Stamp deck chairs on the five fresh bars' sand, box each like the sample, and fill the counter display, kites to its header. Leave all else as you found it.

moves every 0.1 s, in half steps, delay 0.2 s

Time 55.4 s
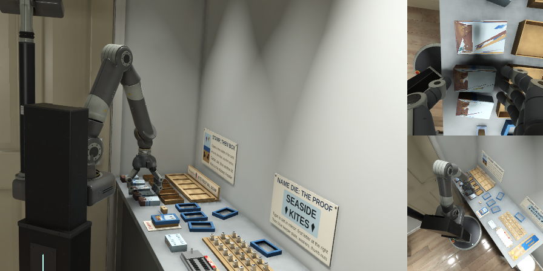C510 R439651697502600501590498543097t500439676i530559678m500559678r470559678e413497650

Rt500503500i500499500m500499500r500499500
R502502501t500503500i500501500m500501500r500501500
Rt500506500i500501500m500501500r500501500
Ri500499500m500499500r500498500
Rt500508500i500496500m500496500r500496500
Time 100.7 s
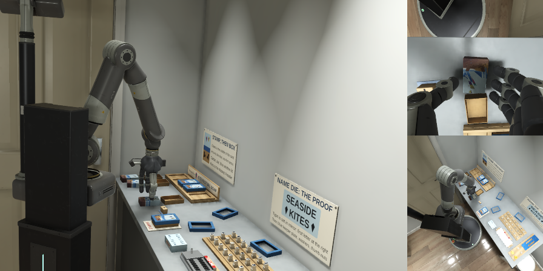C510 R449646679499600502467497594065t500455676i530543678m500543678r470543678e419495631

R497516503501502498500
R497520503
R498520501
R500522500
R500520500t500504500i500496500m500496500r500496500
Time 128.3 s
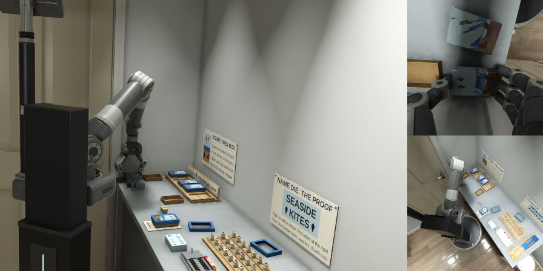C510 R412647761498600500409498458086t500445676i530553678m500554678r470554678e433525680

R597498547
R587508540
R559508526
R535506516501500498500
R516502509
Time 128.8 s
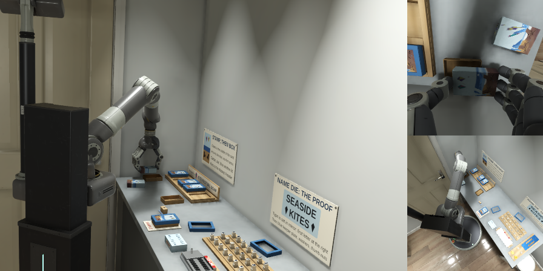C510 R435642771498600499409497458086t500445676i530553678m500554678r470554678e439532682

hold
hold
hold
R501504496
R502508494
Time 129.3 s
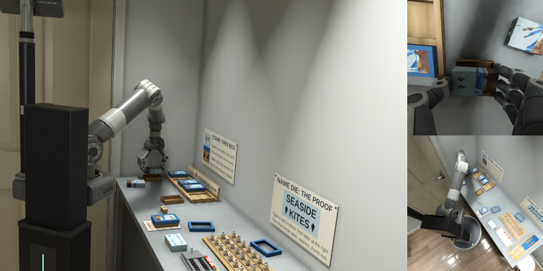C510 R440643774498600499409498458086t500445676i530553678m500554678r470553678e440534684

R503510495
R503512497
R503512497
R501512498
R500514500
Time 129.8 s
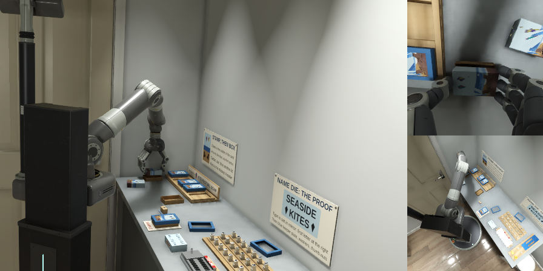C510 R440645773498600499409498458086t500445676i530553678m500554678r470553678e440535683

R500516500
R500516500
R498514499
R496510499
R495506497t500506500i500496500m500497500r500496500
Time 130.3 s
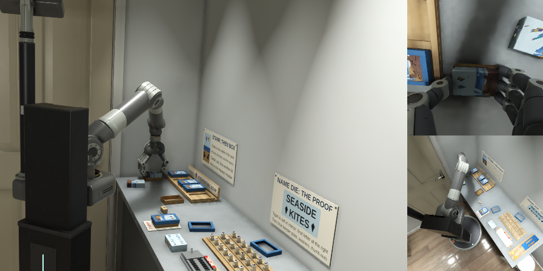C510 R440650773498600499409498458086t500445676i530553678m500554678r470553678e441537684

R497504497t500502500i500499500m500499500r500499500
Rt500499500i500501500m500501500r500501500
R498502499t500498500i500502500m500502500r500502500
Rt500497500i500504500m500504500r500504500
Rt500496500i500505500m500505500r500505500
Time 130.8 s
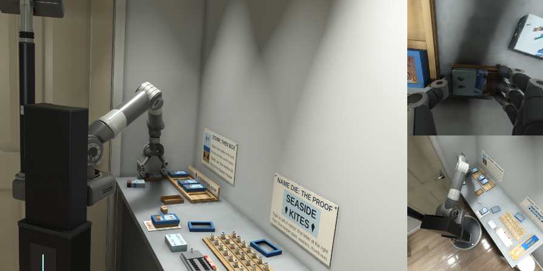C510 R440651772499600499409498458088t500443676i530554678m500554678r470554678e441537685

Rt500492500i500507500m500507500r500507500
Rt500492500m500505500
Rt500495500
Rt500499500
R502508501
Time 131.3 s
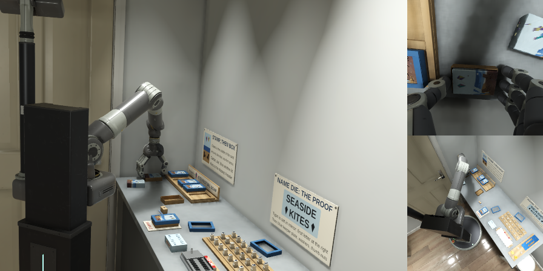C510 R439652772498600499409498458102t500436676i530561678m500561678r470561678e441537685

R502518501t500507500i500496500m500497500r500496500
R502516501t500512500i500489500m500489500r500489500
R500506500i500489500m500489500r500489500e506508500
Rt500501500i500502500m500502500r500502500
R500500500t500503500i500502500m500504500r500503500
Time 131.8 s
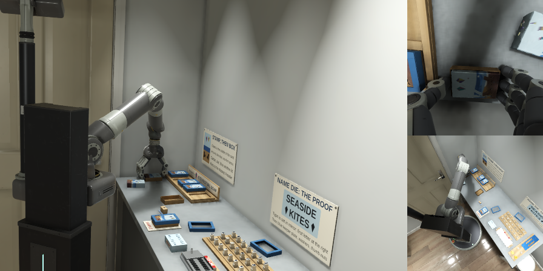C510 R440654772498600499409498458095t500440676i530558678m500559678r470558678e441539686

Rt500505500i500501500m500503500r500502500
Rt500507500i500497500m500497500r500497500
Ri500496500r500496500
Rt500506500i500495500m500496500
Rr500496500
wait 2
R500488500t500507500
R502470499
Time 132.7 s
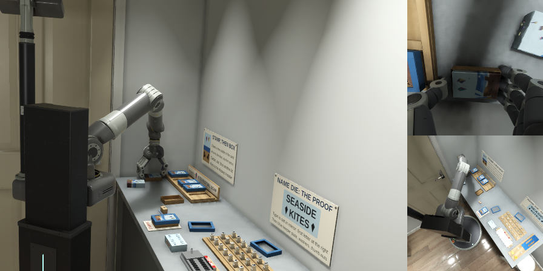C510 R440654772498600499409498458092t500442676i530557678m500557678r470557678e442539685

R512442495
R525422490499502502500
R555424482497502503500
R582442472497502505500
R604472466496502507500
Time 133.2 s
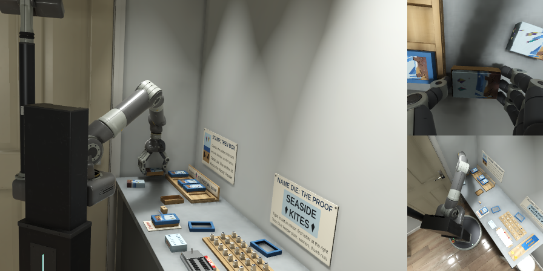C510 R442643771498600499409498458092t500442676i530557678m500557678r470557678e442534681

R614500462496502507500
R605520464497502505500
R586526471498502506500
R557524480
R534516488
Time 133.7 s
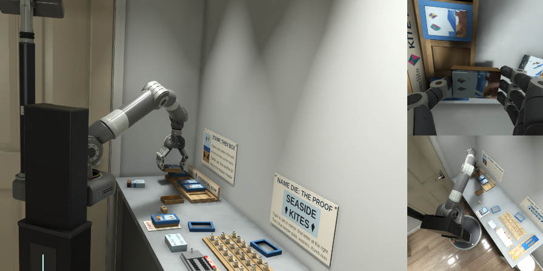C510 R469637762492600496409491460092t500442676i530557678m500557678r470557678e451536674

R514506493
R502500499
hold
hold
R502506501
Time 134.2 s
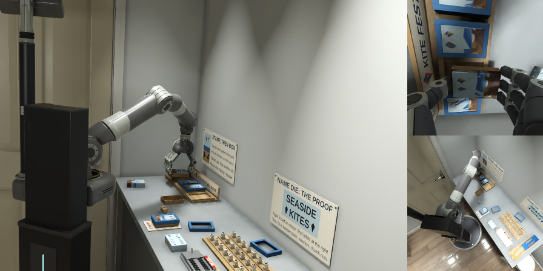C510 R478641759490599496409490461092t500442676i530557678m500557678r470557678e455539673

R502512501e509512505
R501518502
R500518500
R500516500500500500500
R500514500
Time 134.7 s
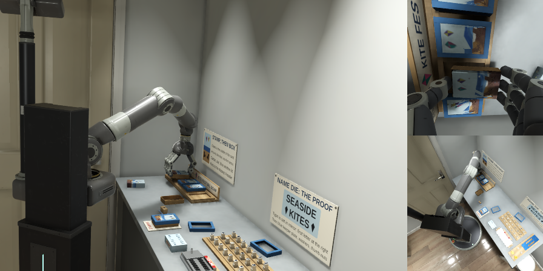C510 R478644759491599496409490461092t500442676i530557678m500557678r470557678e456541674

R500516500
R500516500t500505500i500497500m500498500r500497500
R500510500t500502500i500499500m500499500r500499500
R500504500t500499500i500501500m500501500r500501500
Rt500498500i500502500m500502500r500502500
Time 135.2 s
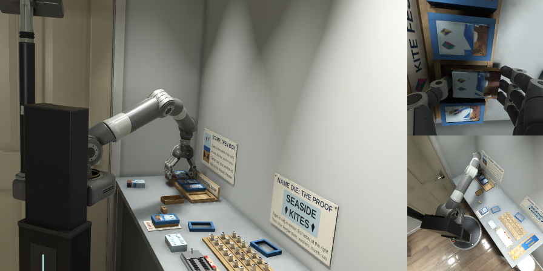C510 R478649759490599496409490461092t500442676i530557678m500557678r470557678e457543675

Rt500497500i500504500m500504500r500504500
Rt500497500i500504500m500504500r500504500
Rt500497500m500502500
Ri500501500
R500488500t500498500
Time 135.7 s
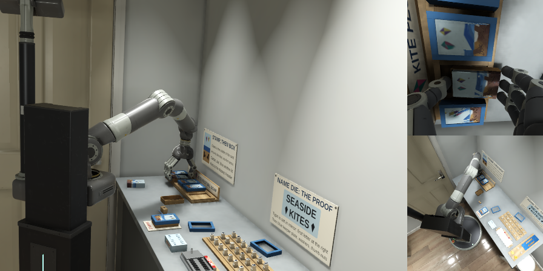C510 R478649759491599496409490461099t500439676i530561678m500561679r470561678e457544675

R501476498m500501500
R504468493
R509466484500504500500t500496500i500503500m500504500r500503500
R521472462500510500500
R531480438500514500500
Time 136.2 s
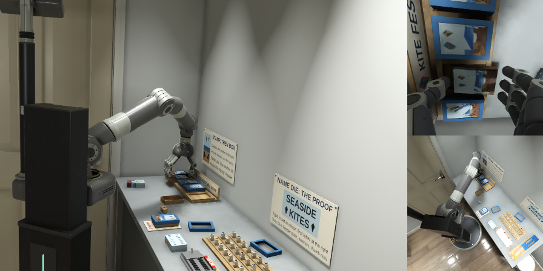C510 R478645759491599496409490461102t500437676i530562678m500562679r470562678e456541673

R544484414500520500500
R554486401500524500500
R556490393498526499500
R556492391498526499500
R556494393501524498500e508470425
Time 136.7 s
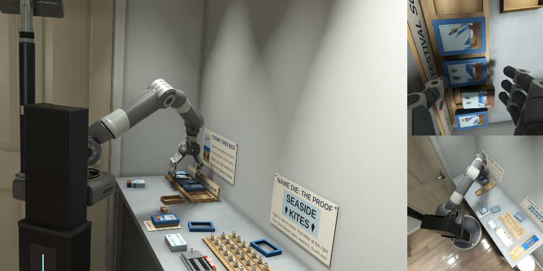C510 R488639740491600498404491475108t500434676i530564678m500565679r470564678e459530659

R556494393501524498500e507474427
R556496391498526499500
R556498393498526499500
R556498393498526499500
R558498393498526499500
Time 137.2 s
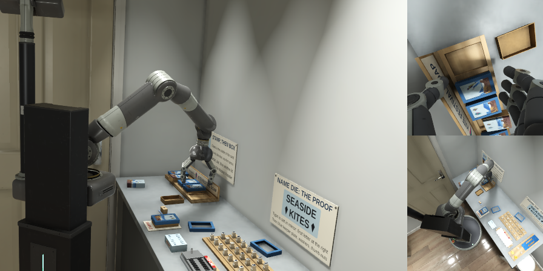C510 R504637710492600500400492500108t500433676i530564678m500565679r470564678e460521638

R558500393501524498500
R558500393501524498500
R554500392498526499500
R556502393498526499500
R556502393499526498500
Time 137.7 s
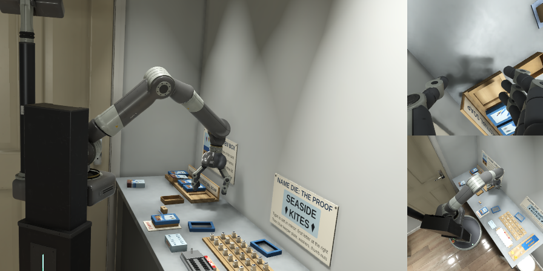C510 R520637680493600502403493524108t500433676i530564678m500565679r470564678e460518623

R556502393499526498500
R556502393499524498500
R558504393499524498500
R558506393498526499500
R556506393498526499500
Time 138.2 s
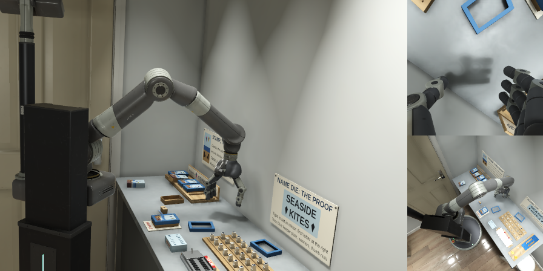C510 R535638650495600503412495547108t500433676i530564678m500565679r470564678e461519612

R555508395499526498500e517528459
R555508395499526498500
R556508393499524498500
R556510393499524498500
R555514395499526498500
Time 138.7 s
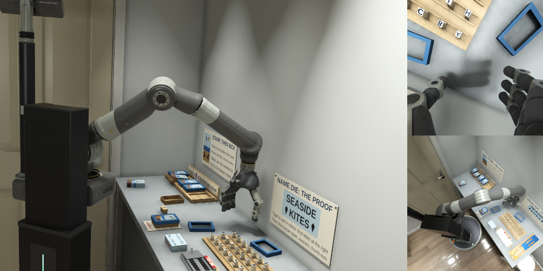C510 R551640620497600503427496568108t500433676i530564678m500565679r470564678e466527601

R555516397497524497500
R549516410496522499500
R539516424498518499500
R527514447499512498500
R517510469499506498500
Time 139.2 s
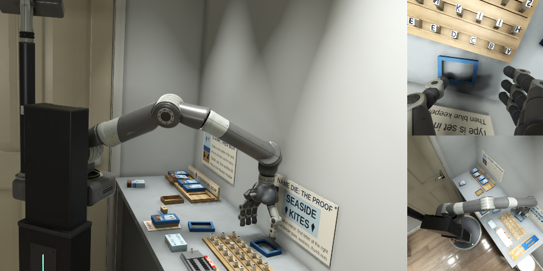C510 R566643592498600502444497583108t500433676i530564678m500565679r470564678e474542594

R507506489
R502502499
hold
hold
R498502501500502500500
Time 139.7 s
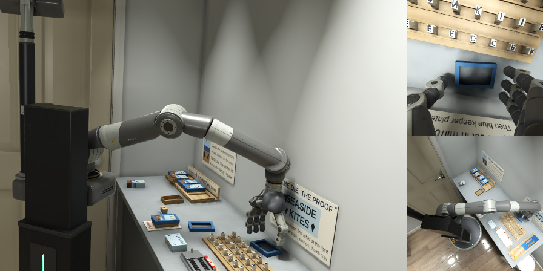C510 R570646584498600502449498586108t500433676i530564678m500565679r470564678e477549592

R497506503
R497508503
R498508501
R500512500
R500518500
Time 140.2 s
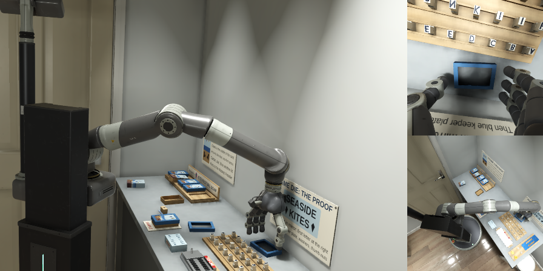C510 R570647584499600502450498587108t500433676i530564678m500565679r470564678e477549592

R500522500
R500524500
R500522500
R500520500t500506500i500496500m500497500r500496500
R500514500t500507500i500489500m500489500r500489500
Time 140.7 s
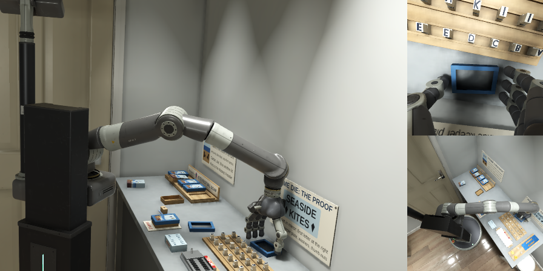C510 R570652584498600502450498587108t500433676i530564678m500565679r470564678e478551592

R500508500i500489500
Rt500504500i500495500m500496500r500500499
Rt500499500i500501500m500502500r500501500
R498502499500500500500t500503500i500499500m500501500r500499500
Rt500505500m500499500r500497500
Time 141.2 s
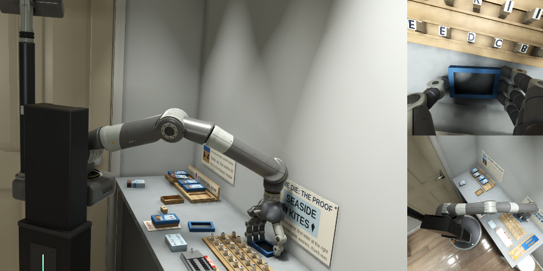C510 R570655584499600501450498587098t500437676i530557678m500558678r470559678e478553591

R499500502m500498500
Rt500507500i500496500m500496500r500495500
Ri500495500
Rm500496500
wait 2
R498488501
R497472505500502500500
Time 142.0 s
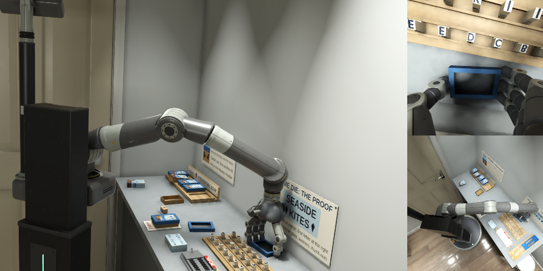C510 R570656585499600501450498587097t500438676i530557678m500558678r470557678e478552592

R487452524500506500500
R475440547498512499500
R461442575498520499500
R450450594498526499500e462420535
R445462603500528500500
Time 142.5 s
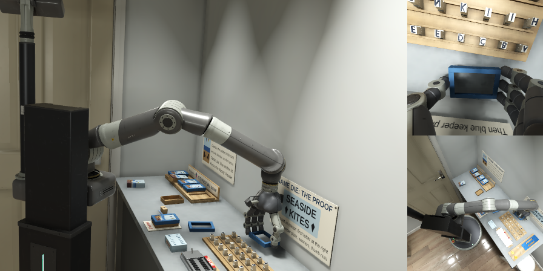C510 R567646590499600501454499589097t500438676i530557678m500557678r470557678e475543594

R442470607500530500500
R444476609498530501500
R444480609498530501500
R442486609499530502500
R442488609499530502500
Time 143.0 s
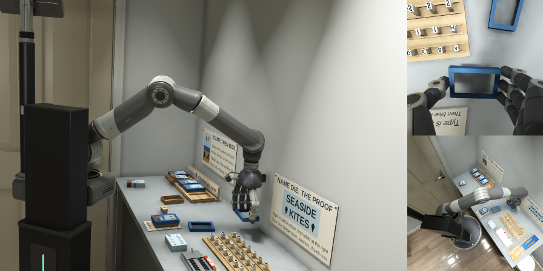C510 R552636618501600499480501598097t500438676i530557678m500557678r470557678e464523607

R443490611498530501500
R443492611498530499500
R442494609499530502500
R442494609499530502500
R444496609499530502500
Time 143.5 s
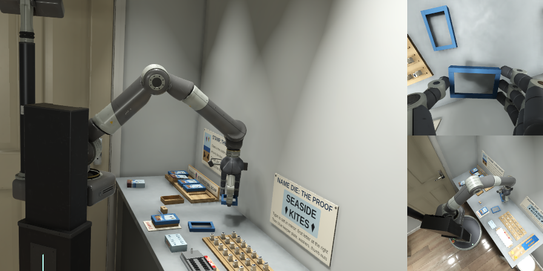C510 R536633649500600497509503600097t500438676i530557678m500557678r470557678e456514623

R443498611499530502500
R443500611499530502500
R442502609498530501500e485502548
R442502609498530501500
R444502609500530500500
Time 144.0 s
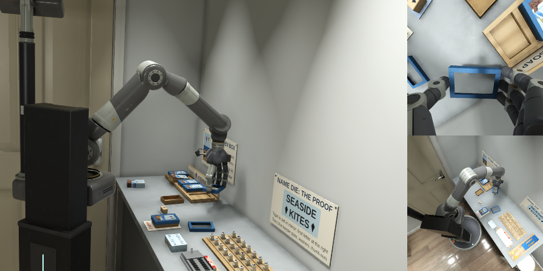C510 R520632679498600496538504592097t500438676i530557678m500557678r470557678e450512638

R443504611500530500500
R444506609499530502500
R444506609499530502500
R442508609499530502500
R442508609499530502500
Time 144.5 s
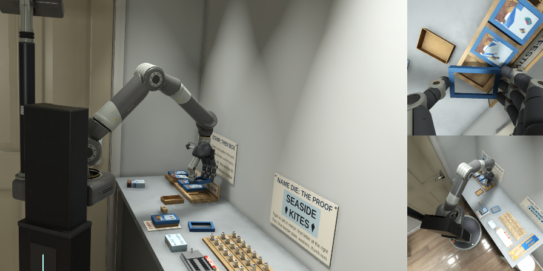C510 R505633710496600495563506577097t500438676i530557678m500557678r470557678e446515653

R444510609499530502500
R444512609502530501500
R444516607502530501500
R450516594499526502500
R460516578499520502500
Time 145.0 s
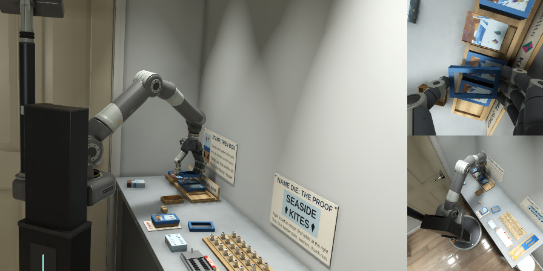C510 R489636740493600495583508555097t500438676i530557678m500557678r470557678e442523671

R473512555502514501500
R483508533502510501500
R493504512
hold
hold
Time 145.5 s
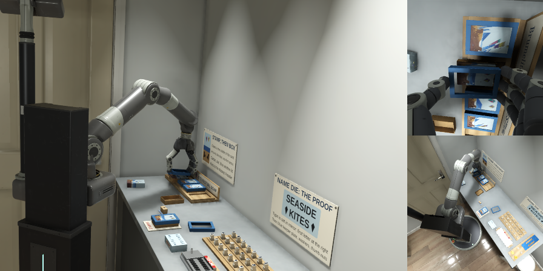C510 R479640759491600496591510539097t500438676i530557678m500557678r470557678e439533683

R502498501
hold
R500502500501500498500
R501506498507502496500
R501508498512502495500
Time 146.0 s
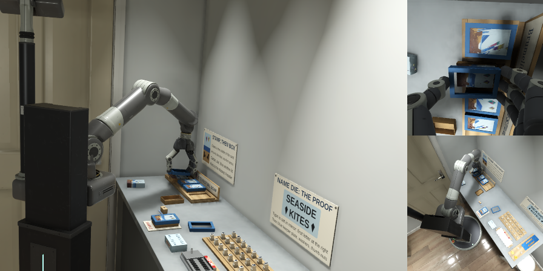C510 R479640760491600497592510539097t500438676i530557678m500557678r470557678e439533683

R501510498509500498500e509488484
R501514498
R500516500
R498514499
R498512499
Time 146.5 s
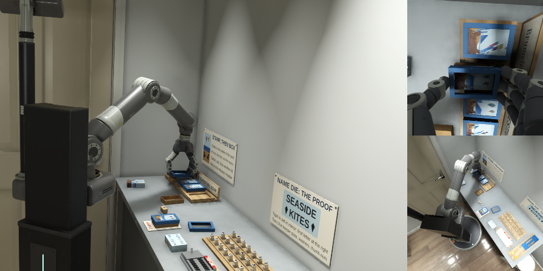C510 R479643759493600502592505539097t500438676i530557678m500557678r470557678e440530680

R500510500
hold
R501502502
R503502503
R503502503
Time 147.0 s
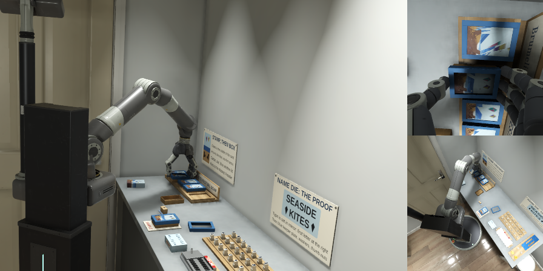C510 R479646760493600502592505539097t500438676i530557678m500557678r470557678e440532681

R501504502496500501500
R499508502491500502500t500505500i500497500m500498500r500497500
R499510502491500502500t500502500i500499500m500499500r500499500
R499508502493500502500t500499500i500501500m500501500r500501500
Rt500498500i500502500m500502500r500502500
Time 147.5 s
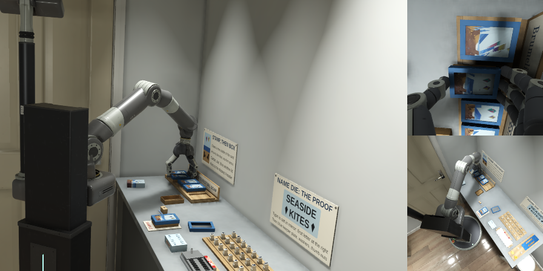C510 R479647760492600499592507539097t500438676i530557678m500557678r470557678e440535683

Rt500497500i500504500m500504500r500504500
Rt500496500i500505500m500505500r500505500
Ri500505500m500505500r500505500
Rt500498500
hold
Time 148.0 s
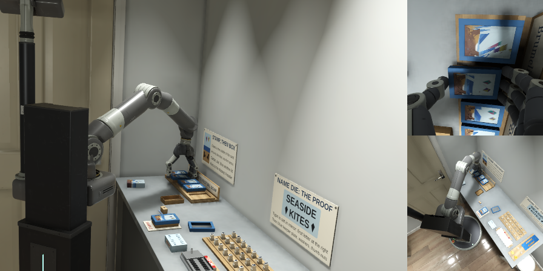C510 R479648760491600496592509538104t500434676i530561678m500561678r470561678e441537685

R501496498501500496500t500501500
R497482495510498480500
R495466495517498461500
R489458493520500449500
R491462495520500449500t500499500
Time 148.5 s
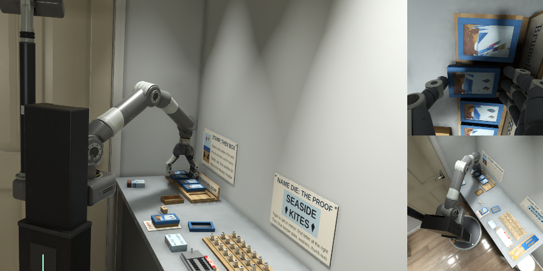C510 R480647760498600499592502539107t500434676i530564678m500564678r470564678e438532683

R498474501516500463500
R509488505510500480500
R517500507505500491500
R518504509
R515502506
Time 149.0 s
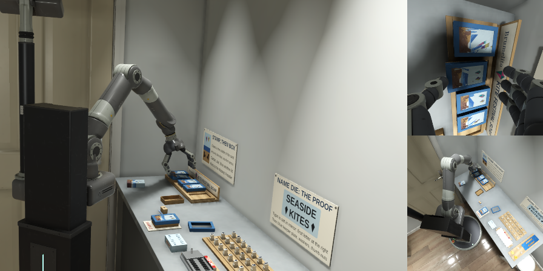C510 R480638760533593514586464536108t500433676i530564678m500564678r470564678e419516679

R512504503t500501500
R508506502
R507504504
hold
R502500501
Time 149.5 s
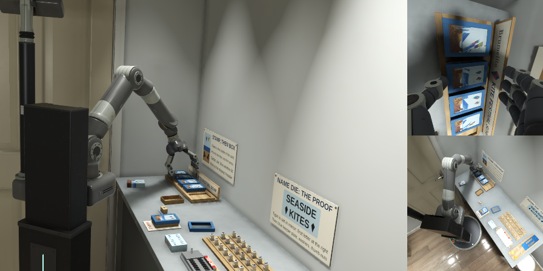C510 R483639761534593515586463536108t500433676i530564678m500564678r470564678e420518681

hold
hold
R496492499
R489484495498500501500
R464482486497502505500
R437486479495506509500t500505500i500496500m500497500r500496500
